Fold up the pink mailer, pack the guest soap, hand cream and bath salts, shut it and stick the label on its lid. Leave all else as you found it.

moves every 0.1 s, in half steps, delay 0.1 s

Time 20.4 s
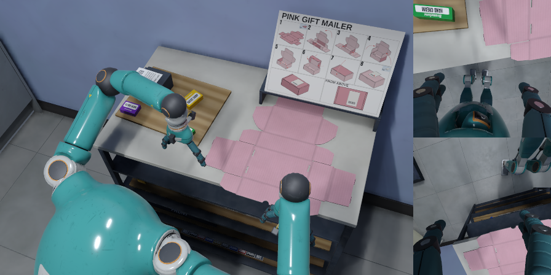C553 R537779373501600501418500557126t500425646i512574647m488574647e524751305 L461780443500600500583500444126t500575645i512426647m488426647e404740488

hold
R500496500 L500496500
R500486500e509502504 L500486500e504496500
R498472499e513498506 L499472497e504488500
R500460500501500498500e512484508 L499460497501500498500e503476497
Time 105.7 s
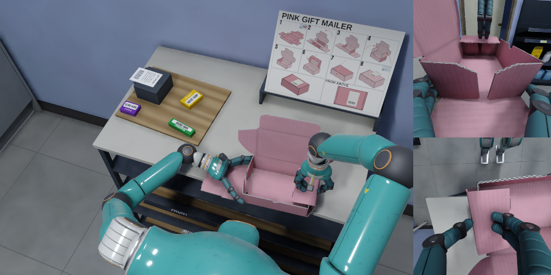C553 R563795415500600501406500534030t500477645i512523646m488524646e588689362 L514814434590527467465500406126t500584640i512416640m488419642e408793401

R506516498t500506498i500493499m500493499e513516503
R500526500t500506498i500494499m500494499e508520508 Lt500498501i500501501m500501500
R500522500t500497501i500503501m500502501e507518509 Lt500499501
R503520497i500507503m500506503
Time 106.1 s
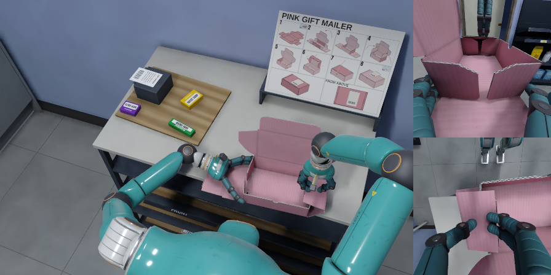C553 R563797415500600501406500534016t500482644i512515644m488515644e590692362 L514814434590527467465501406126t500583641i512416640m488419642e408793401

R505518496i500509504m500508503 Lt500500501m500500501
Ri500509504m500508504 Lt500500499i500501501m500500501
Ri500509504m500508503 Li500501500
Ri500509504m500508503 Lm500501500
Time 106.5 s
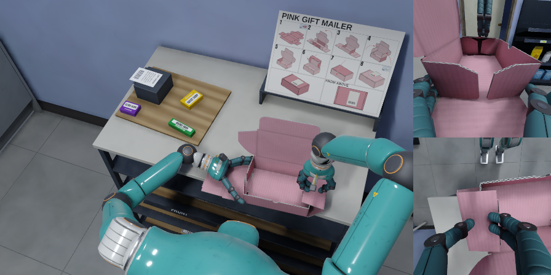C553 R563797415499600501406499534025t500478645i512520646m488521646e591692362 L514814434590527466465500406126t500583640i512415640m488417642e408793401

Li500500499
Rt500496500i500511502m500510502 L502498501t500500501
Ri500511502m500510502 L506498500500496500500t500497502i500502501m500502501
Ri500511502m500510502 L510500497500494500500t500494504i500504503m500505502
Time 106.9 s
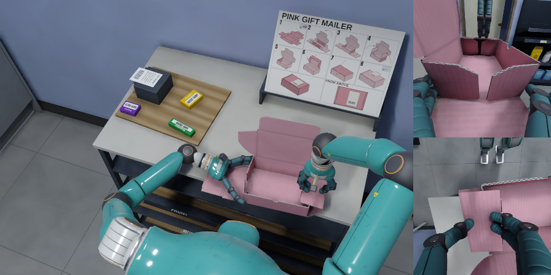C553 R563797415499600501406499534031t500475645i512523646m488523646e591692362 L514814434591527467466500406126t500584640i512416639m488418642e408793401

Ri500511503m500509502 L512500497500494500500t500494503m500504502
L513500496500496500500t500496502i500502502m500503501
Rm500508502 L515500496500496500500t500497501i500502501m500502501
R506506498501500502500 L517498495500496500500t500498501i500501501m500501501
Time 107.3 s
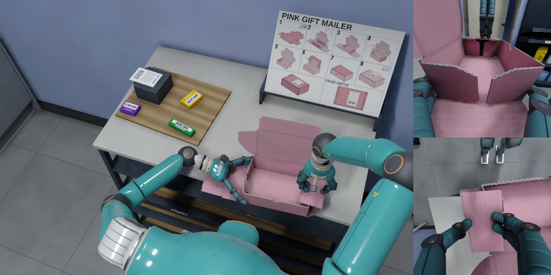C553 R563797415499600501406499534034t500474645i512525646m488525646e591692362 L515814433592528471470500405126t500584640i512415640m488418641e407794400

R513486496503498510500 Li500501501m500501501
R522468496505498519500i500507501m500505501 Li500502501m500502501
R531464493511496530500i500499499m500497499 Lt500498501i500502501
R537470490513496538500i500494498m500494498 Li500501500
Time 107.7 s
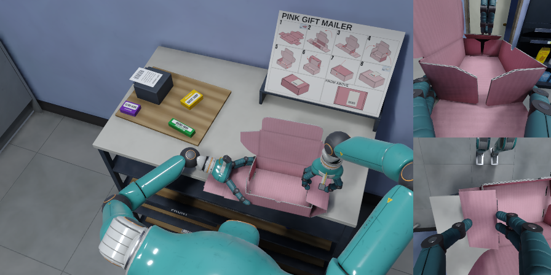C553 R568792414485599505406484531040t500474645i512532648m488531648e602694353 L517814433592527472470500404126t500584640i512414640m488417641e408794400

R539476491512496542500i500493499m500494499 Lm500501501
R539486491514496542500i500495499 Lt500499501
R537506490514498542500m500498500
R537522490512498542500
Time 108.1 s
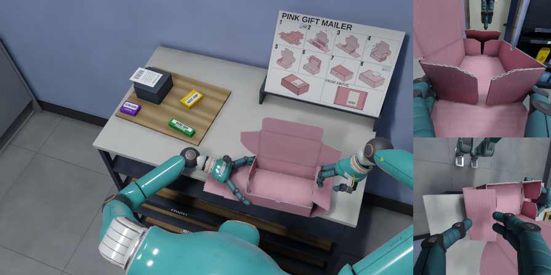C553 R575788412455588514416453526034t500474645i512526647m488525647e617705337 L517814433592528472471500404126t500585640i512414639m488416641e408794400

R537532490512500542500
R535534490514500542500 L500502500
R534534488514500542500
R528528490512500534500
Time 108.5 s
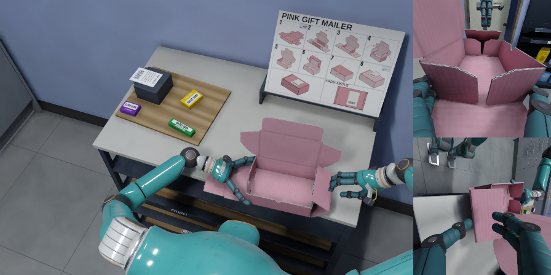C553 R583794410429567521436426520034t500474645i512525647m488525647e624721330 L517814433592528472471500404126t500585640i512414639m488416642e408794400

R513516496507500517500
R502504499
Lm500501500
hold
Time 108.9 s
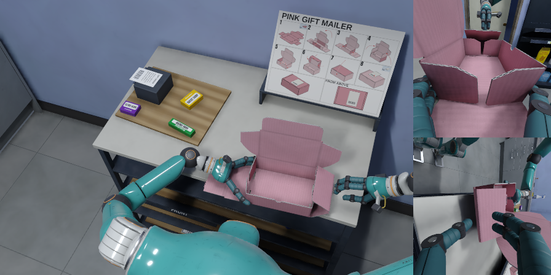C553 R584796410424561523441421518034t500474645i512525647m488525647e624725330 L517814433592528472471500404126t500585640i512414639m488417641e408794400

hold
hold
R498502501
hold
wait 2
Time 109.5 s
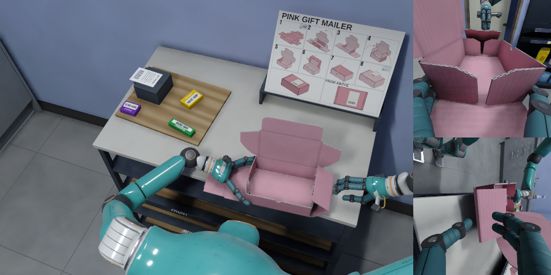C553 R584796410425561523441421518034t500474645i512525647m488525647e624725330 L517814433592528472470500404126t500585640i512414639m488417641e408794400

R481526507504500513500
R463546515507500525500
R453534517505500519500
R451502518
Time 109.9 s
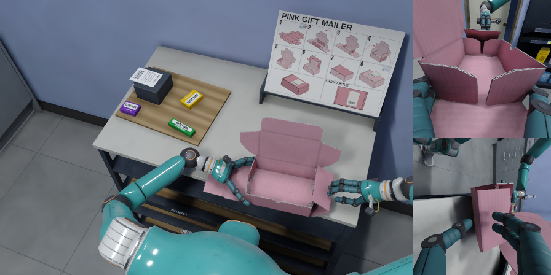C553 R577802412418551525451414515034t500474645i512525647m488525647e624733333 L517814433592528472471500404126t500585640i512414639m488416641e408794400

R448484515498500492500
R450480514495500481500
R452480515491500467500
R458486514487500462500e472420541
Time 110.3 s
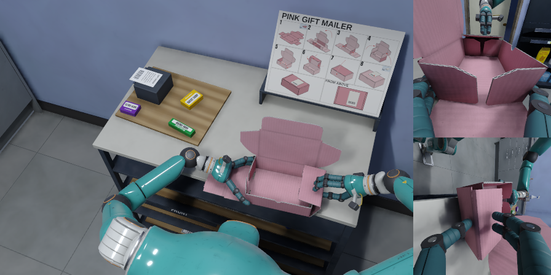C553 R567799415426563523440422518034t500473645i512525647m488525647e622725338 L517814433592528472471500404126t500585640i512414639m488416641e408794400

R476490509492500473500e477444529
Re491480511
Rt500502501
hold
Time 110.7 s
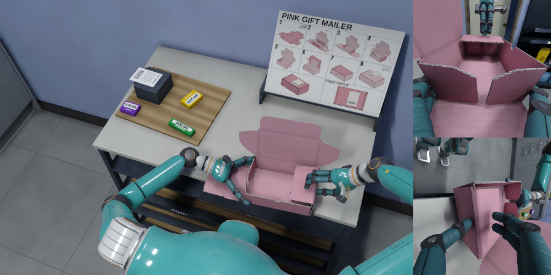C553 R564798416434572520431431521035t500473646i512525647m488525647e619718341 L517814433592527472471500404126t500585640i512413639m488416641e408794400

Rt500502500
hold
R498498501
R498498501
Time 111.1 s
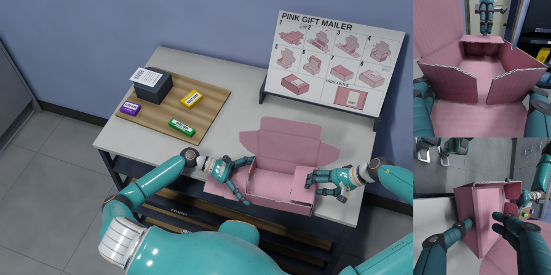C553 R564798416434572520431431521034t500474646i512525647m488525647e619718341 L517814433592527472471500404126t500585640i512413639m488416641e408794400

hold
hold
R495502504494500485500 Lt500497501i500503502m500503502
R491502507489498468500 Lt500491504i500507504m500508504
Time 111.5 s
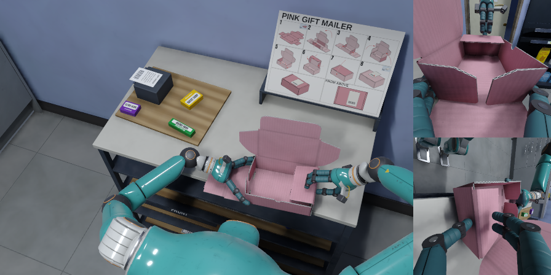C553 R563798417437575519428434522034t500474646i512525647m488525647e617716343 L517814433592528472471500404126t500585640i512413639m488416641e408794400

R488502508489498460500t500502499 Lt500484507i500513506m500514506
R490504507489498460500 Lt500479508i500518507m500520507
R491504507489498460500 Li500514505
R493506504489500460500 Lt500484506i500510505
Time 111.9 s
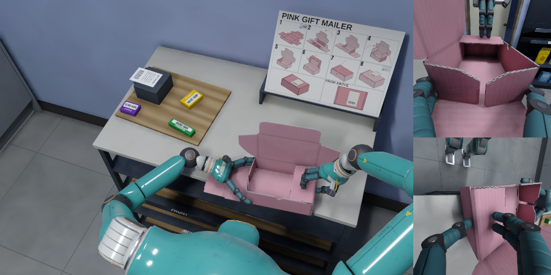C553 R562799418462592511412460525034t500474645i512525647m488525647e606702354 L517814433592527472471500404126t500579642i512420642m488420643e408794400

R492510502489500460500e436464547 Lt500485506i500509504m500516506
R492514502489500460500e444484545 Li500509504
R495526504490500463500e446496546 Lt500487505i500508504m500514506
R499536502491500469500e451508547 Lt500489504i500505502m500511504
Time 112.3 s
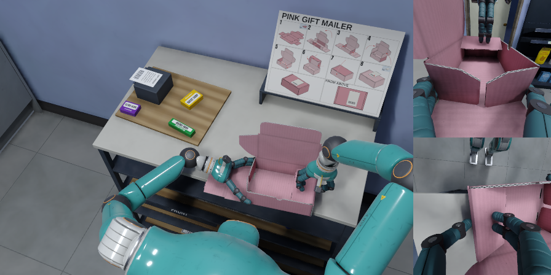C553 R561803418489599503404489527034t500474645i512525647m488525647e593697364 L517814433592527472471500404126t500580643i512420642m488420643e408794400

R500542500494500479500e463516537 Lt500491503i500504502m500510504
R502542499497500488500 Lt500493503i500503502m500509504
R502536499498500494500 Lt500494502m500510504
R499532498 Lt500494503
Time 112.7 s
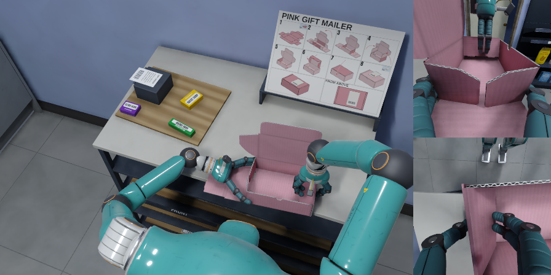C553 R561811418500600500404500527033t500475645i512525647m488525647e587701370 L517814433592527472471500404126t500580642i512418642m488420642e408794400

R500516500t500501500 Li500504502
Li500503501
hold
Lt500494503i500502501m500508504
R500502500 Lm500509504
Rt500500501 Lt500493503
R502502499 Lt500494503i500502501
R502504499
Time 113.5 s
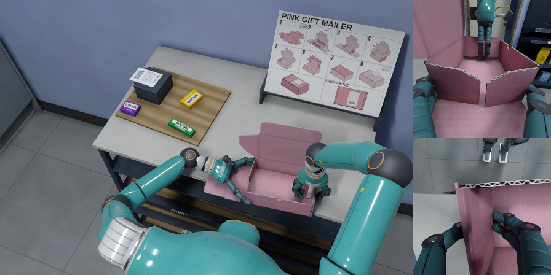C553 R561813418500600500404500527033t500474646i512525647m488525647e587702371 L517814433592527472471500404126t500581642i512418642m488420643e408794400

Lt500495502i500501500m500509504
Lt500495502m500508504
Rt500500499 Lt500496502i500499500
Lt500495502i500501500m500509503
R502500499t500506500i500495500 Lt500494503i500502501m500510504
R504500499501500502500t500505500 Lt500493503i500506503m500511504
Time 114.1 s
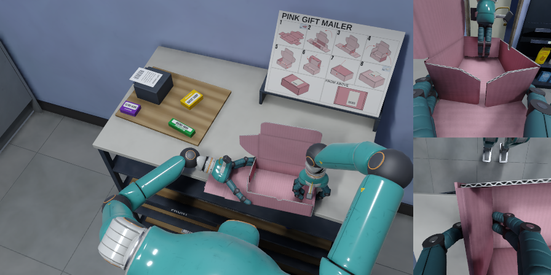C553 R561814418500600500404500527033t500475645i512525647m488525647e587702371 L517814433592528472471500404126t500581642i512418641m488420643e408794400

R506498498t500501500i500499500m500499500 Lt500492504i500506504m500511505
R506498498501502502500t500503498i500496499m500496499 Lt500491504i500506503
R508498498501502502500t500508497i500493497m500492498 Li500505502
R508500498501500502500t500512496i500490497m500490497 Lt500494503i500503502m500509504
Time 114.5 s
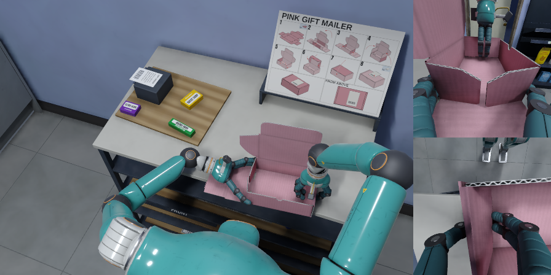C553 R563813417499600501404499528027t500479645i512523647m488524646e589702370 L517814433592528472471500404126t500581642i512420643m488421643e408794400

R508500498501500502500t500509497 Lt500496502i500501501m500507503
R506498498t500509497i500492498m500492498 Lt500497501i500501500m500505502
R504498499501500502500i500493499m500493499 Lt500498501i500501500m500504502
Ri500494499m500494499 Li500499500m500502501
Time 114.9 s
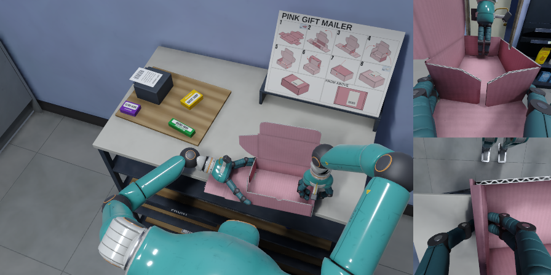C553 R564813417497600501404497528011t500487642i512515645m488515644e590702368 L517814433592527472471500404126t500582641i512419642m488420643e408794400

R500502500t500505499i500495499m500495499 Li500499500m500503501
R498504501499500496500t500505499i500496499m500495499 Lt500496502i500501501
R498506501498500494500t500506499i500496499 Lt500497502
R498504501498500494500i500496499 Lt500498501
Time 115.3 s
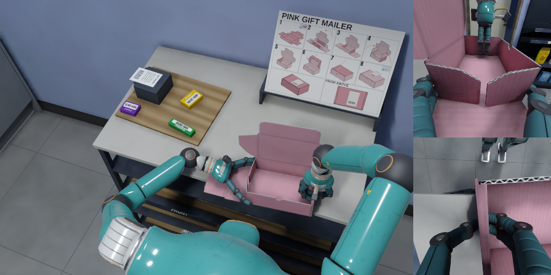C553 R564814417499600500404499528006t500489643i512512645m488512644e589702369 L517814433592528472471500404126t500582641i512417642m488420643e408794400

R498504501498500494500t500507498i500495499m500495499 Lt500497501
R498506501498500494500m500494499 Lt500497501i500501500m500503501
R498508501498500494500t500507497i500494498
R500510500498500494500t500508497 Lt500495502i500503501m500505502
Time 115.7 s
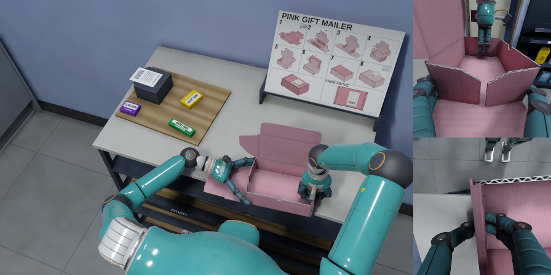C553 R564815417503600499404503528005t500489643i512511645m488512645e586702371 L517814433592528472471500404126t500582641i512418642m488420643e408794400

R500510500 Lt500492504i500506503m500508504
Ri500495499 Lt500490504i500508503m500510504
Lt500489505i500508504m500511505
Lt500491504i500506503
Lm500510504
Lt500492503i500505502m500508503
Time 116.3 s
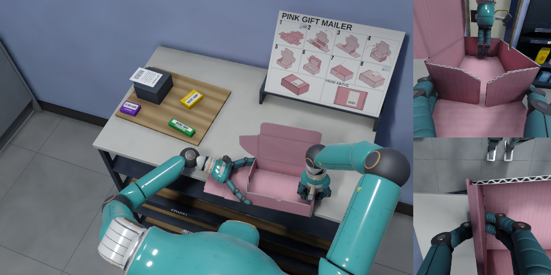C553 R564815417505600499404505528004t500489643i512511645m488511645e585702372 L517814433592528472471500404126t500581642i512419642m488420643e408794400

Lt500494503i500504502m500507503
R500508500t500504498i500498499m500497499 Lt500495502i500503501m500506502
R498506501501500502500t500499500i500499500m500499500 Lm500507503
R496504501501500504500t500499500i500502500m500502500 Lt500495502
R496500501502500506500t500498500i500503500m500503500 Lt500494503i500504502m500508504
R496496499m500503500 Lt500491504i500506503m500509504
R496494499501500504500 Lm500510504
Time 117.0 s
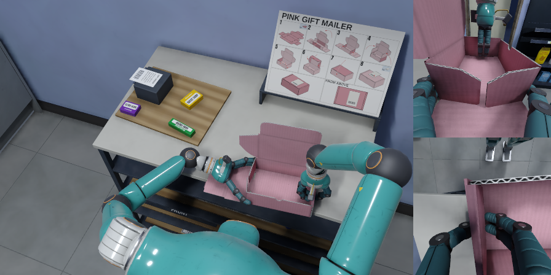C553 R563815417502600500404502528011t500485644i512513645m488514645e587702371 L517814433592528472471500404126t500582641i512419642m488420643e408794400

R496494501501500504500 Li500505502m500509504
Lt500492504i500504502m500508504
Rt500503499 Lt500493503m500507503
Rt500504499 Li500503501
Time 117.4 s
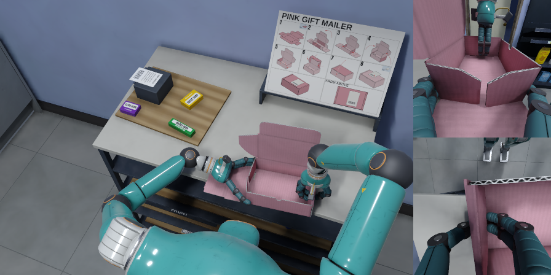C553 R563814417500600500404500528014t500483644i512515645m488515645e587702370 L517814433592528472471500404126t500582641i512420642m488420643e408794400

Rt500505498 Lt500495502i500502501m500506502
Lm500505502
Rt500506498 Lt500494503m500506503
R499500498504500501500t500501500i500501500m500500501 Lt500492504i500504502m500508503
R501498496513500503500t500503500i500498500m500498500 Li500505502
R502496493521500502500t500506498i500496499m500495499
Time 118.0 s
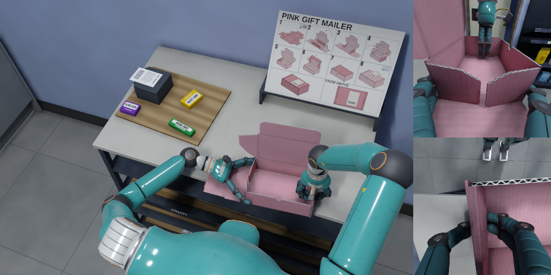C553 R563814417500600505404498528015t500483645i512516645m488516646e588700369 L517814433592527472470500404126t500582641i512420642m488421643e408794400

R504496491523500502500e511476480 Lt500493503i500504502m500507503
R502498491523498502500t500507498i500495499m500495498e517484481
R504498491522498504500e514486482 Lt500492504
R500496494518500503500e508488485
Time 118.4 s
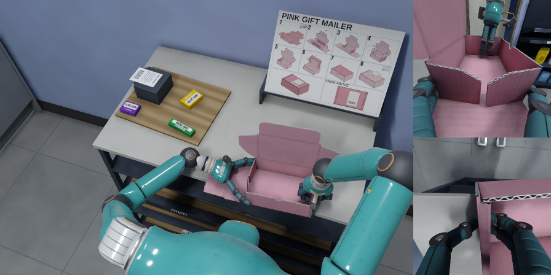C553 R564813416497597522404491526007t500487644i512512645m488512645e590696365 L517814433592527471470500405126t500582641i512420643m488421643e408794400

R499498496t500505498i500497499m500497499
Ri500497499m500497499 Lt500492504i500502501m500505502
Lt500493504i500501501m500504502
Rm500497500 Lt500494503i500500501m500503501
